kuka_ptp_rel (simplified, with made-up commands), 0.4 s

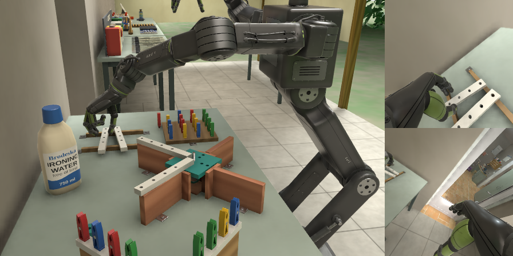R joints 102 81 -49 114 -87 107 -148, 353 -383 383, 0 0 -100, 100 0 0, 96, tips 15 -12 123, 21 106 124, 4 106 125, -13 107 122, -28 104 102. L joints 95 24 -117 72 65 -48 69, 656 147 56, 1 0 -100, -100 -7 -1, 27, tips 15 -25 124, 24 -68 126, 6 -68 125, -10 -40 66, -21 -39 60. Torso joints 427. Base. Camera 456 1151 464, -7 -92 -38, -100 8 0

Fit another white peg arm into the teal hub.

L: PTP_REL {A1 -2.23, A2 -0.39, A3 -0.13, A4 -0.98, A5 -2.07, A6 1.22, A7 1.24}
L: GRIP(27.2)
